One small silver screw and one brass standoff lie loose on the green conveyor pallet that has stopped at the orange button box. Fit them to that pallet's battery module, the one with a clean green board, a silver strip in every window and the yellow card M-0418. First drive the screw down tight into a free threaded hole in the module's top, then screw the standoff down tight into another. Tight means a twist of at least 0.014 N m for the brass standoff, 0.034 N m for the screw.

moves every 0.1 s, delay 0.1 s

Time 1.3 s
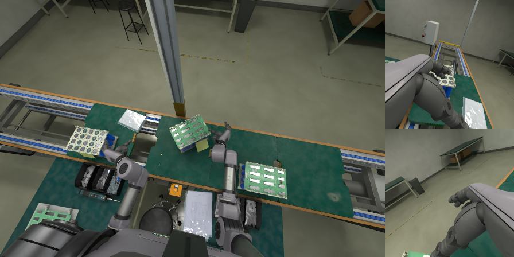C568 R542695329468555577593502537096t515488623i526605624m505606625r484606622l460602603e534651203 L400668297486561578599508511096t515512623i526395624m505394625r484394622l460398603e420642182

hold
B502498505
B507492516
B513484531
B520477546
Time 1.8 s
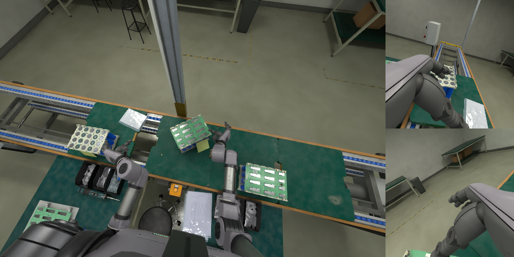C569 R539695330467555576592502538096t515488623i526605624m505606625r484606622l460602603e533652202 L398668296485561578599509512096t515512623i526395624m505394625r484394622l460398603e418642182

B525472558
B530467568
B533464574
R501500500 B534463576
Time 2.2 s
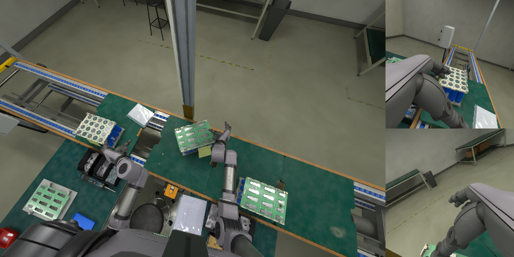C568 R540691333464555575591502542096t515488623i526605624m505606625r484606622l460602603e537648204 L401664294482561577598508516096t515512623i526395624m505394625r484394622l460398603e423638181

B534464576
B533466573
B529469566
B525472558
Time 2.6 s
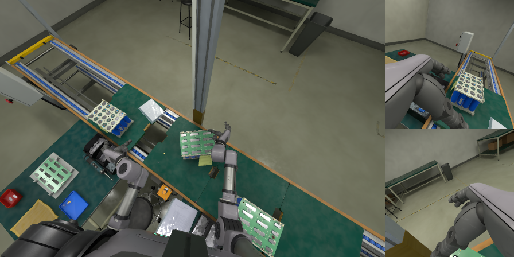C568 R543695333465555576592502540096t515488623i526605624m505606625r484606622l460602603e538651204 L403667295484561578599508514096t515512623i526395624m505394625r484394622l460398603e424642183

B519478546
B513485531
B507492516
hold
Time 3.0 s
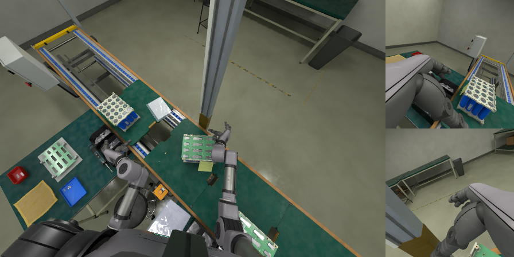C569 R538695330467555576592502538096t515488623i526605624m505606625r484606622l460602603e531652202 L397668295485561578599508512096t515512623i526395624m505394625r484394622l460398603e417643181

hold
hold
hold
hold
hold
